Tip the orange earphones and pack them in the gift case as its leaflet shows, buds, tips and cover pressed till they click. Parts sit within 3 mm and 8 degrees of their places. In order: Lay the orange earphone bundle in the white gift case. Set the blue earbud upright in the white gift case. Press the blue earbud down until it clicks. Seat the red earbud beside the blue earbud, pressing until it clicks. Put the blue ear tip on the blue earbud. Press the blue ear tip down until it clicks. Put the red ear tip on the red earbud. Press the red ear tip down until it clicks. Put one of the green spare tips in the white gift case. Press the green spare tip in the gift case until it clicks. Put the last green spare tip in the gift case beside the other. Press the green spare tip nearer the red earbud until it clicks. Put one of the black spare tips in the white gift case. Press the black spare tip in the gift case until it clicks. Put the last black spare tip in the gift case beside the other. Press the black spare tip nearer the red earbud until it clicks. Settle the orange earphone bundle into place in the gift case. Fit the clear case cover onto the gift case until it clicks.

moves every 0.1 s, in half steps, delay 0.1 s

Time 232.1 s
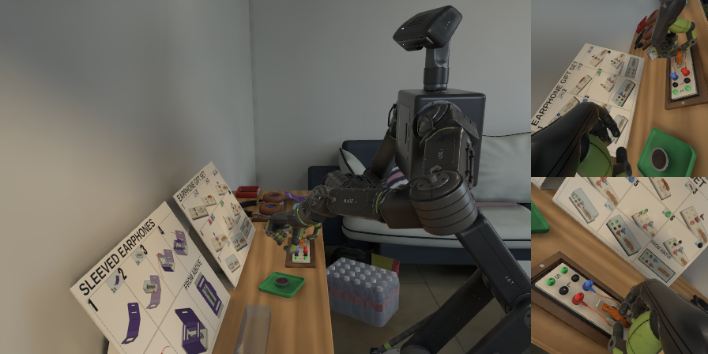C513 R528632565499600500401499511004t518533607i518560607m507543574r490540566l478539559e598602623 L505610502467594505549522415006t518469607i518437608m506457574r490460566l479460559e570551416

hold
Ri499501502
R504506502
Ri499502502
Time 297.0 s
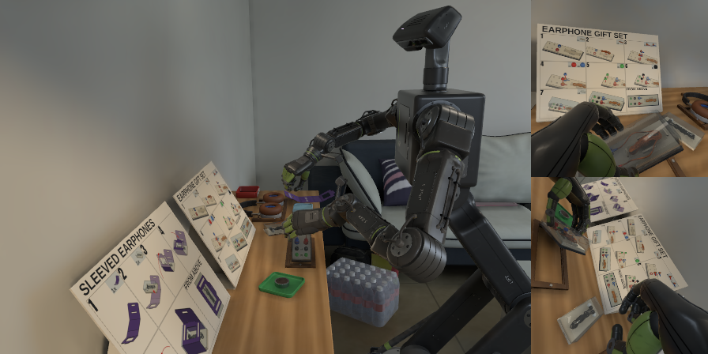C513 R521603609468595504429479433008t518531606i518563608m506544574r490540566l479539560e611550671 L522615547490572568599515499055t516492624i521422625m504422625r488422621l472421609e570586439

L501494494505500498500
L501494494505500498500
L501496494504500500500e499492493
hold
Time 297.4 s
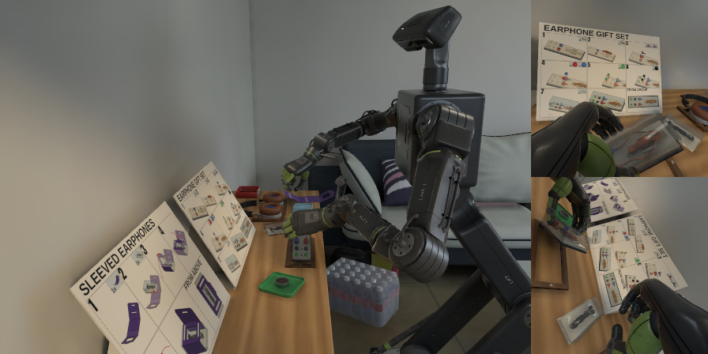C513 R521603609468595504429479433008t518531606i518563608m506544574r490540566l479539560e611550671 L522614546491570571599514499055t516492624i521422625m504422625r488422621l472421609e571585437

L501498498502500501500
hold
L503496499
hold
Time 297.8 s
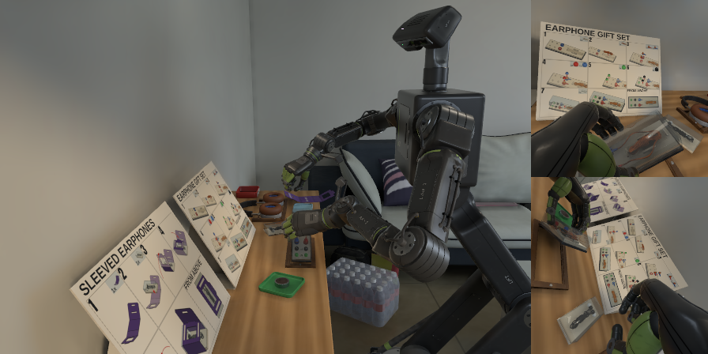C513 R521603609468595504429479433008t518531606i518563608m506544574r490540566l479539560e611550671 L522614546490569571599515499055t516492624i521422625m504422625r488422621l472421609e571585437

L502496496503500499500r500502500l501502500
hold
L500498496503500499500
L502498496503500499500
L502496496
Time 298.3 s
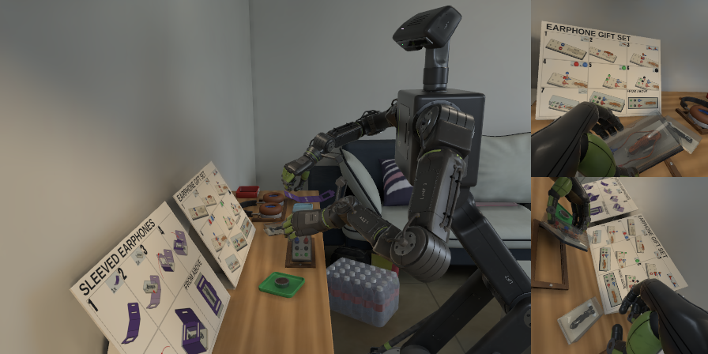C513 R521603609468595504429479433008t518531606i518563608m506544574r490540566l479539560e611550671 L522614546491568573599514500055t516492624i521422625m504422625r487422621l473422609e571585436

L502496496502500501500
hold
hold
hold
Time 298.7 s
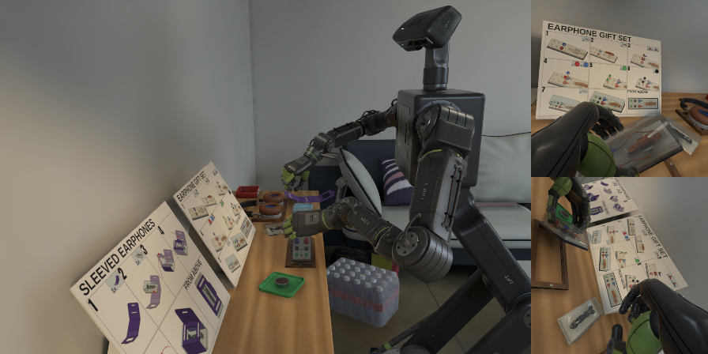C513 R521603609468595504429479433008t518531606i518563608m506544574r490540566l479539560e611550671 L522614545491568573599514500055t516492624i521422625m504422625r487422621l473422609e572585436

L503500504495500502500
L504502509487500502500
L503504515480500503500
L504508518475498504500
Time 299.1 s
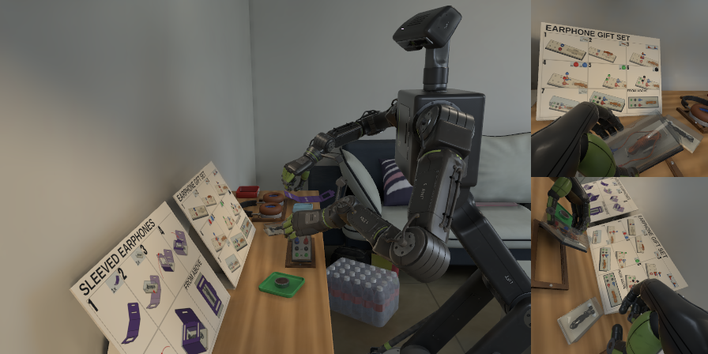C513 R521603608468595504429479433008t518531606i518563608m506544574r490540566l479539560e611550671 L523615547490572569599515499055t516492624i521422625m504422625r487422621l473422609e569586439

L505512521472498505500
L505514521469498506500
L505516521468498505500e468516553
L506516519469500506500
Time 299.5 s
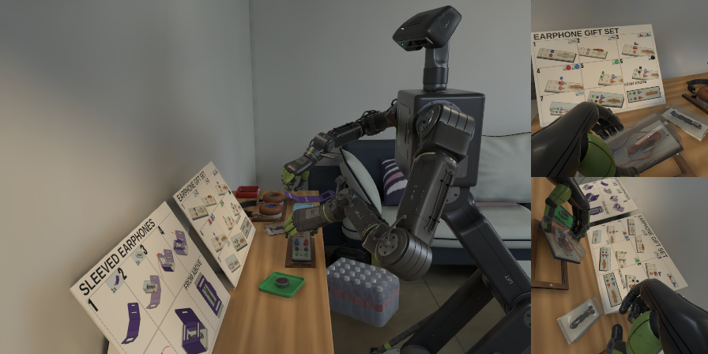C513 R521603609468595504429479433008t518531606i518563608m506544574r490540566l479539560e611550671 L523618551486585551598518496055t516492624i521422625m504422625r487422621l473422609e563591450

L505514516471500507500
L504514514471498507500
L505512512476498507500
L504510509481500506500
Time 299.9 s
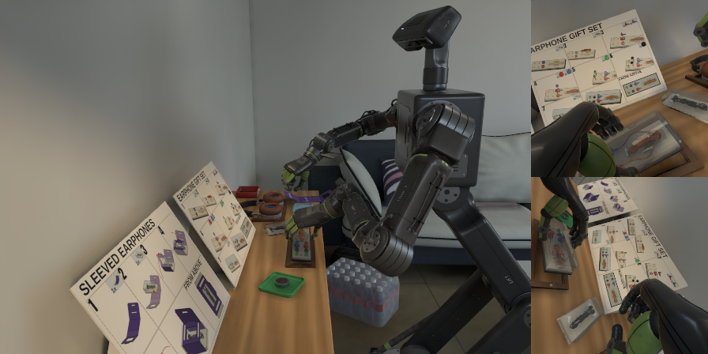C513 R521603609468595504429479433008t518531606i518563608m506544574r490540566l479539560e611550671 L523623554482593531597522493055t516492624i521422625m504422625r487422621l473422609e560594461

L504508505486500504500m501506498l499501500
L502504501491500504500
L502502501
L503498499497500501500
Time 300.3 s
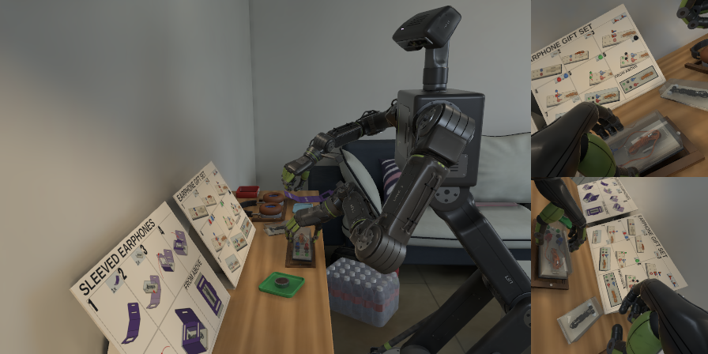C513 R521603609468595504429479433008t518531606i518563608m506544574r490540566l479539560e611550671 L524625555478595523597524490055t517493624i521422625m504422625r487422621l472422609e559594464

hold
L501496498
hold
L501498498502500501500
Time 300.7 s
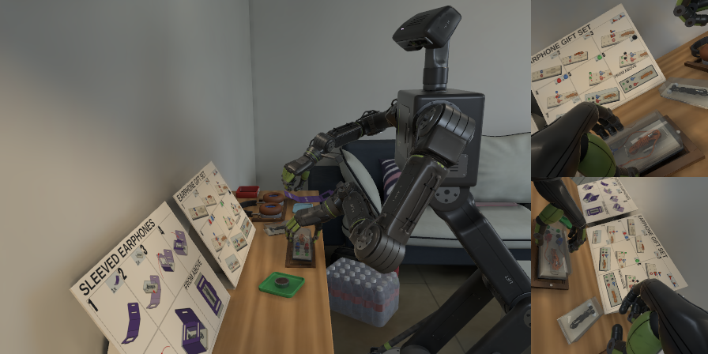C513 R521603609468595504429479433008t518531606i518563608m506544574r490540566l479539560e611550671 L524625555478595522597524490055t517493624i521422625m504422625r487422621l472422609e559595465

L502498496501500503500
L504498497501500503500t499477498m500506499r500503500l501502500
L504496497502500505500
hold
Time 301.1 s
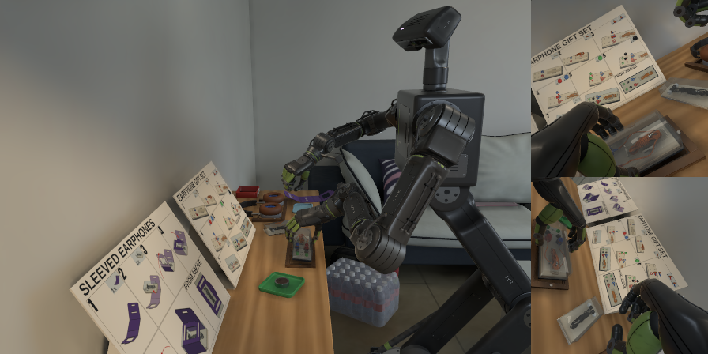C513 R521603609468595504429479433008t518531606i518563608m506544574r490540566l479539560e611550671 L524625555477595522596526490055t516493625i521423625m504423625r487423622l472422609e560595464

L504496497501500503500
hold
L501498498
hold
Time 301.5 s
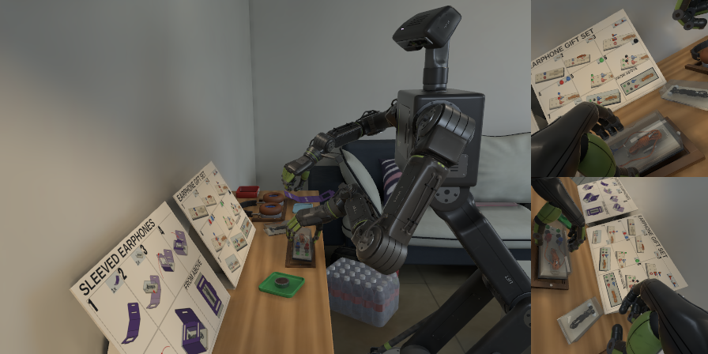C513 R521603609468595504429479433008t518531606i518563608m506544574r490540566l479539560e611550671 L524624555475594523596528490055t516493625i521423625m504423625r487423622l473423609e560595464

hold
L503496499499500502500
L504496497500500504500
L504496497502500505500
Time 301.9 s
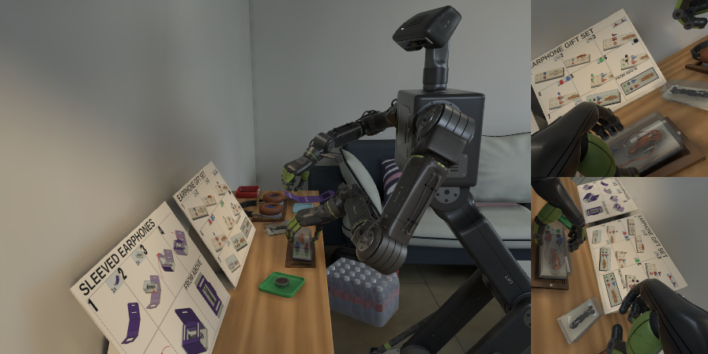C513 R521603609468595504429479433008t518531606i518563608m506544574r490540566l479539560e611550671 L524624555474594522595529490055t516493625i521423625m504423625r487423622l473423609e560595464

Le496496498
L504498497501500503500
hold
hold
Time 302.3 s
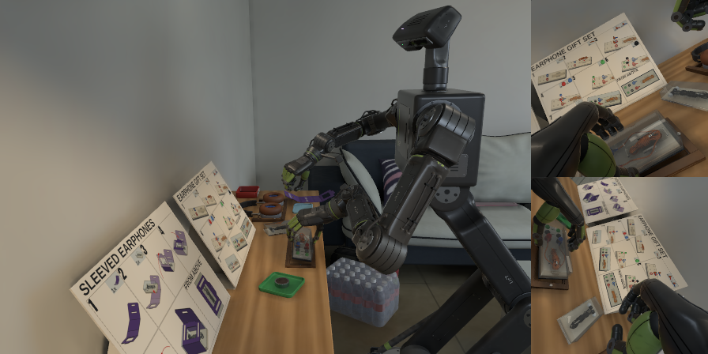C513 R521603609468595504429479433008t518531606i518563608m506544574r490540566l479539560e611550671 L524624555472593523595531491055t516493625i521423625m504423625r487423622l473423609e560595464

hold
L501496498499500502500
L504496497500500504500
L504496497502500505500
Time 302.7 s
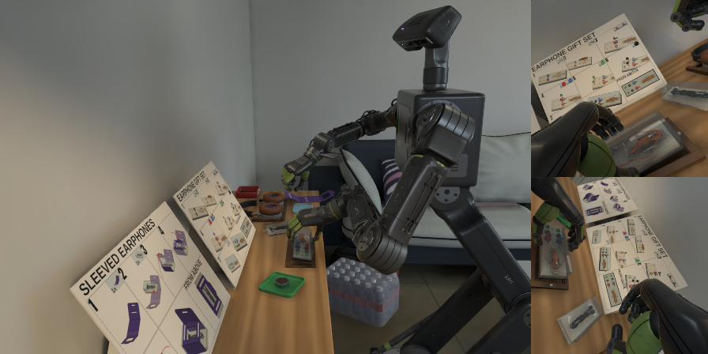C513 R521603609468595504429479433008t518531606i518563608m506544574r490540566l479539560e611550671 L524624555471593523594532490055t516493625i521423625m504423625r487423622l473423609e560595464

hold
L503496499501500503500
L503498499t498476497r501503499l499501500
hold
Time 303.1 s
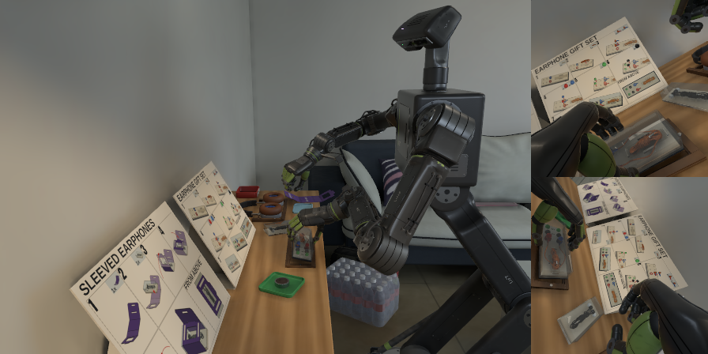C513 R521603609468595504429479433008t518531606i518563608m506544574r490540566l479539560e611550671 L525624555468592523593534491055t516493625i521423625m504423625r487423622l473423609e561595464

hold
hold
hold
hold
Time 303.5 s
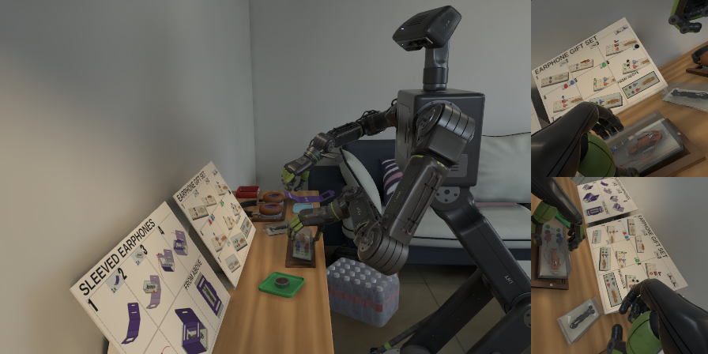C513 R521603609468595504429479433008t518531606i518563608m506544574r490540566l479539560e611550671 L525624555468592523593535491055t516493624i521423625m504423625r488423621l472422609e561595464

L497494496502502492500
L492492493507504483500
L489490492512504474500
L487490491513504468500
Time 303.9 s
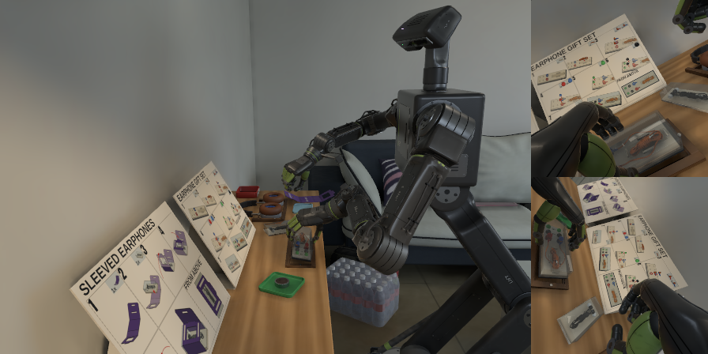C513 R521603609468595504429479433008t518531606i518563608m506544574r490540566l479539560e611550671 L524624554477593527596527490055t516493624i521423625m504423625r488423621l472422609e560593461

L485486490514504467500
L485482490514504467500
L485478490515506469500t499477497r500502500l501502500e478468474
L485478490516506470500e480468471
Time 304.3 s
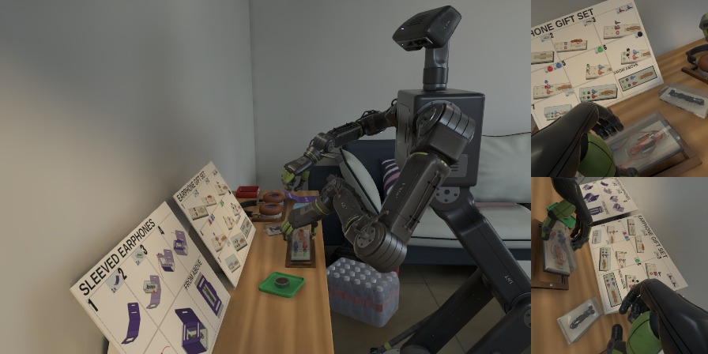C513 R521603609468595504429479433008t518531606i518563608m506544574r490540566l479539560e611550671 L521621553501593537599503489055t516493624i521423625m504423625r488423621l472422609e556588456

L488480489517506473500
L491484488515506476500
L492486489512506482500
L495490493508504489500
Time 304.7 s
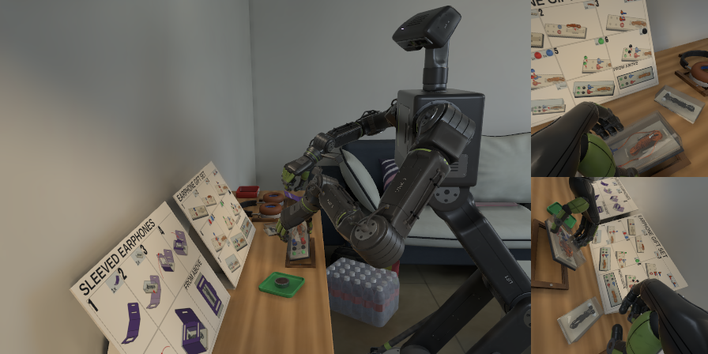C513 R521603609468595504429479433008t518531606i518563608m506544574r490540566l479539560e611550671 L519617551521586547598486483055t515493624i521423625m504423625r488422621l473422609e554583450

L497494496506502494500
Lt500477498
hold
hold
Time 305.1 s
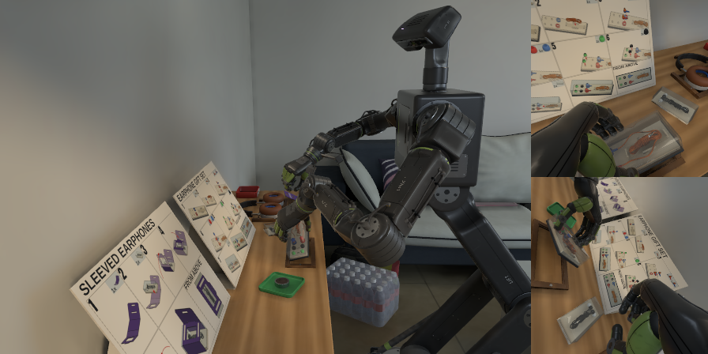C513 R521603609468595504429479433008t518531606i518563608m506544574r490540566l479539560e611550671 L519617551525583549597482481055t516493624i521423625m504423625r488422621l473422609e554582449

hold
hold
L507500499497496510500
L513504501494492519500
L515506501493492526500
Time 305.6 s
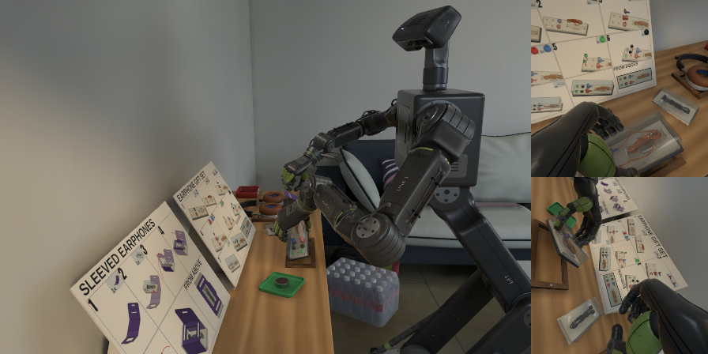C513 R521603609468595504429479433008t518531606i518563608m506544574r490540566l479539560e611550671 L519617551520585548598487483055t516493624i521423625m504423625r488422621l473422609e555584450

L515506501494492527500
L517508502494492527500t501476497l499502500
L515508501494492527500
L514506503494494527500
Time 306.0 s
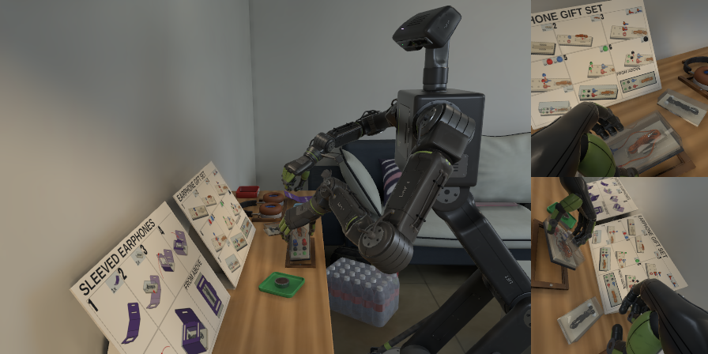C513 R521603609468595504429479433008t518531606i518563608m506544574r490540566l479539560e611550671 L522619552500590545599506490055t516493624i521423625m504423625r488422621l472423609e561590452

L512502502495494525500
L511500501498496520500e513512505
L507498499499498515500
L505496498500498512500
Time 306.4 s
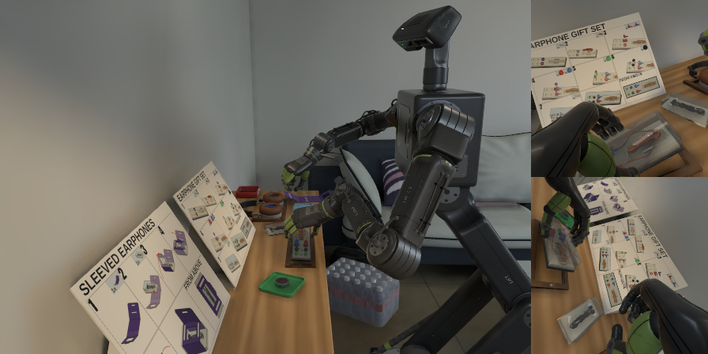C513 R521603609468595504429479433008t518531606i518563608m506544574r490540566l479539560e611550671 L523620552483589542597522493055t516493624i521423625m504423625r488423621l472423609e564593454

L505496498501498507500
Lt500477498l501502500
L504496497502500501500
hold
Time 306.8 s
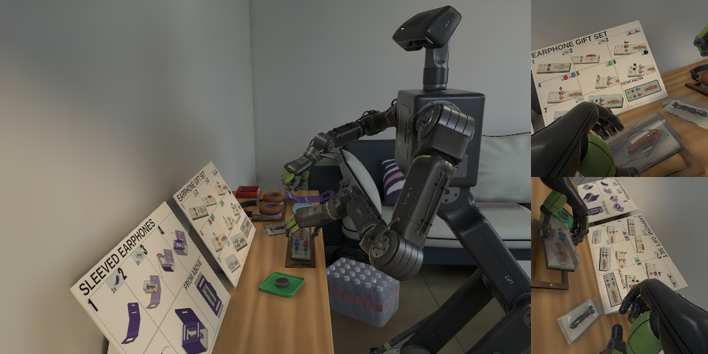C513 R521603609468595504429479433008t518531606i518563608m506544574r490540566l479539560e611550671 L523620552479588542596526494055t516493624i521423625m504423625r488423621l472423609e565594454

hold
hold
L501498498499500502500
L502498496500500504500
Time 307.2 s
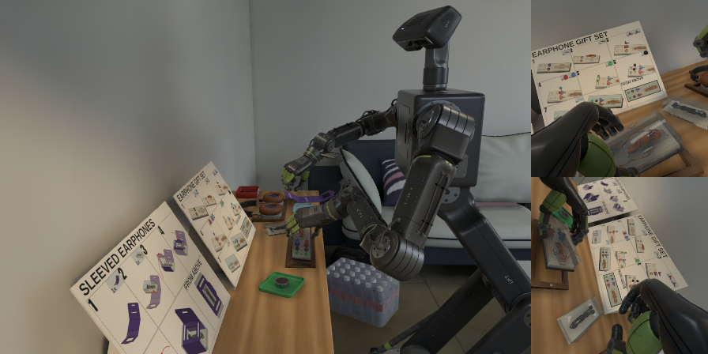C513 R521603609468595504429479433008t518531606i518563608m506544574r490540566l479539560e611550671 L524620552479588542596526494055t516493624i521423625m504423625r488423621l473423609e565594454

L504496497502498505500
L504496497
L504496497501500503500
hold
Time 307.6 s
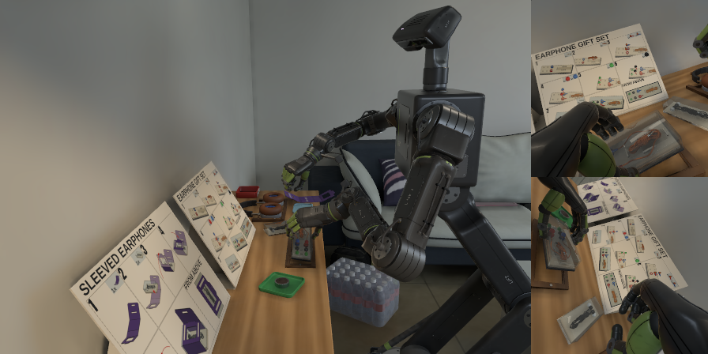C513 R521603609468595504429479433008t518531606i518563608m506544574r490540566l479539560e611550671 L524620552476587542596529495055t516493624i521423625m504423625r488423621l473423609e566594454

hold
L503498499
hold
L503498499501500503500
L504496497500498504500
L504496497500498504500
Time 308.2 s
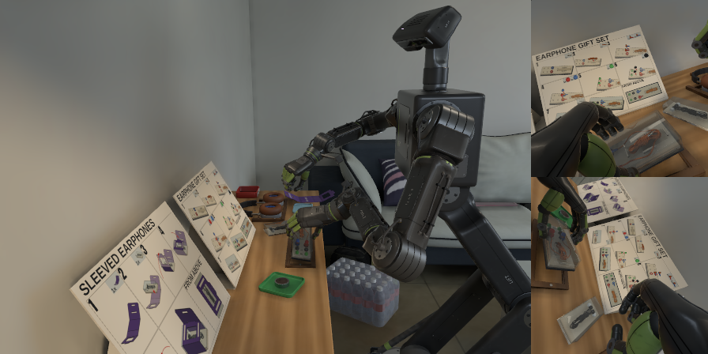C513 R521603609468595504429479433008t518531606i518563608m506544574r490540566l479539560e611550671 L524620552474587542595531495055t516493624i521423625m504423625r488423621l473423609e567595454

L504496497
L504498497501500503500
hold
L501498498
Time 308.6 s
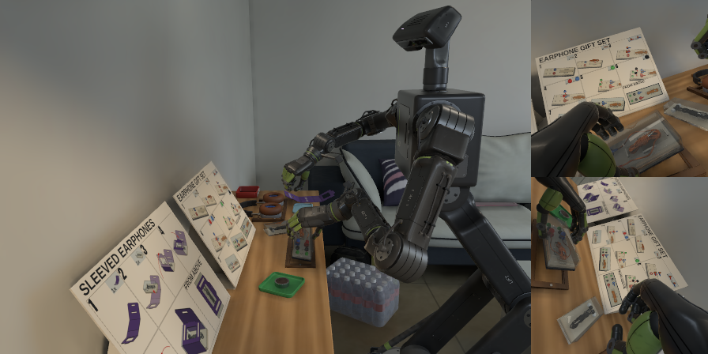C513 R521603609468595504429479433008t518531606i518563608m506544574r490540566l479539560e611550671 L524619552472586542594533496055t516493624i521423625m504423625r488423621l473423609e568595454

hold
L501496498
hold
L503498499499500502500
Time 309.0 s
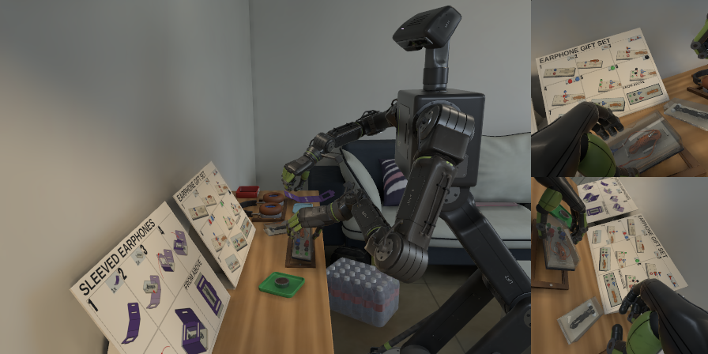C513 R521603609468595504429479433008t518531606i518563608m506544574r490540566l479539560e611550671 L524619552472586542594533496055t516493624i521423625m504423625r488423621l473423609e568595454

L504498500497498505500
L505498498499498506500
L505498498501500507500
hold
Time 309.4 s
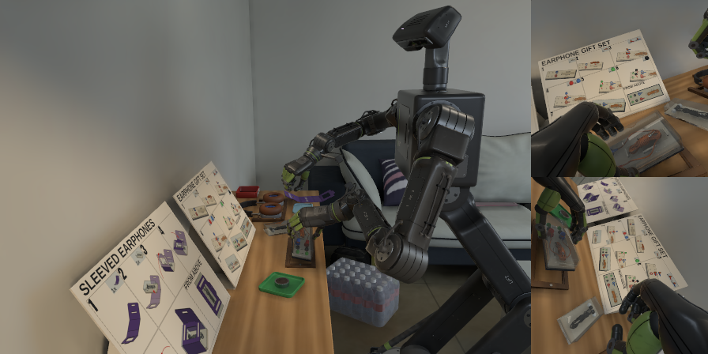C513 R521603609468595504429479433008t518531606i518563608m506544574r490540566l479539560e611550671 L525619552469586541593536496055t516493624i521423625m504423625r488423621l473423609e569596455

hold
hold
hold
L503496499501498503500
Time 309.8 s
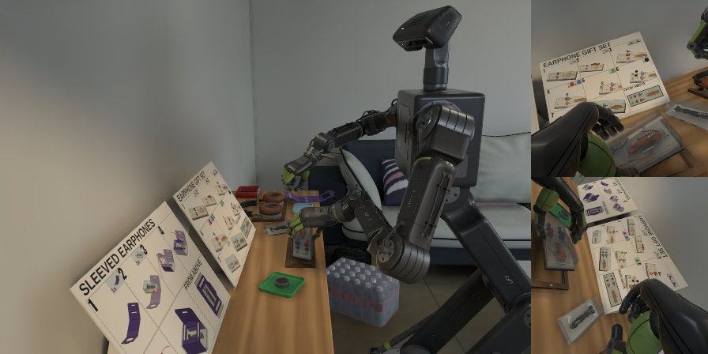C513 R521603609468595504429479433008t518531606i518563608m506544574r490540566l479539560e611550671 L525620552468585541593537496055t516493624i521423625m504423625r488423621l473423609e569596455

L504496497500498504500
L505496498502500505500
L504496497502500505500
Lt499476497m500505499r500503499l499502501
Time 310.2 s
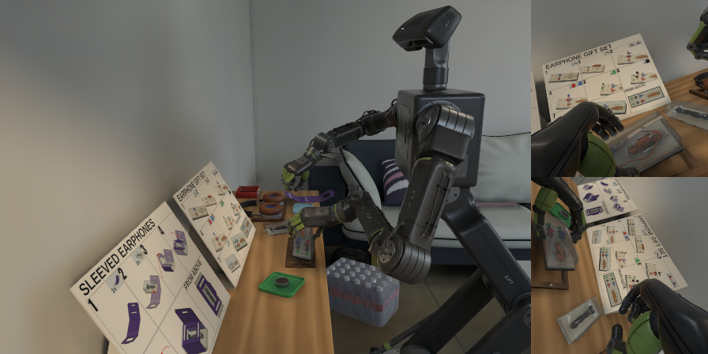C513 R521603609468595504429479433008t518531606i518563608m506544574r490540566l479539560e611550671 L525619552465584541592540497055t516493624i521423625m504423625r488423621l473423609e570597455

hold
hold
Lr500502500l501500500
L503498499497500501500
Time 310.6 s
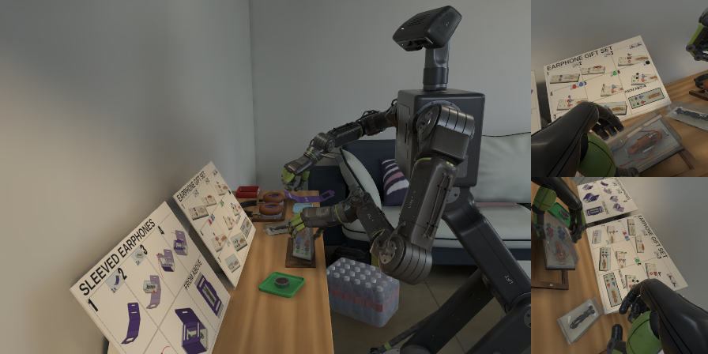C513 R521603609468595504429479433008t518531606i518563608m506544574r490540566l479539560e611550671 L525619552464584541591541497055t516493624i520423625m504423625r488423621l472423610e570597455

L502502501494500499500
L501504503491500500500
L500506504488500498500
L499508506486500497500
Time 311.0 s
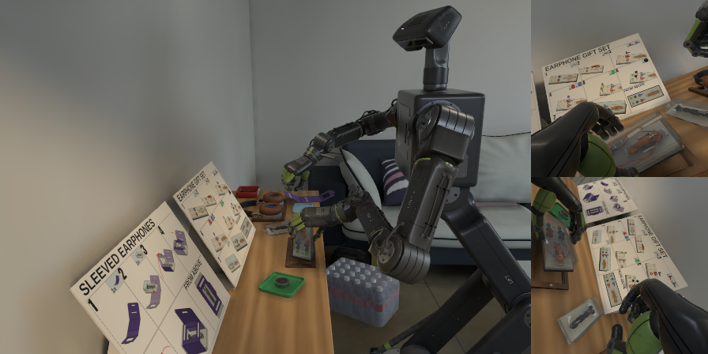C513 R521603609468595504429479433008t518531606i518563608m506544574r490540566l479539560e611550671 L525620553465586537591540495055t516493624i521423625m504423625r487422621l473422610e569597457

L499508506486500497500l499500500e484500521
L501508503488500498500e485498519
L501506503489500499500
L501504503492500498500
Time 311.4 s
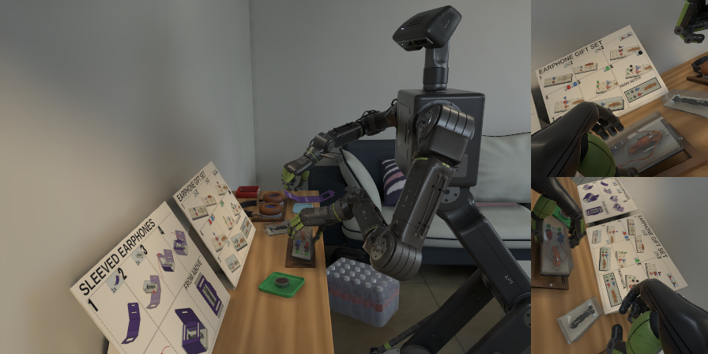C513 R521603609468595504429479433008t518531606i518563608m506544574r490540566l479539560e611550671 L525623554467590528592537491055t516493624i521423625m504423625r487422621l472422609e566598462

L502502501494500499500
L501500498496500500500
L501498498
hold
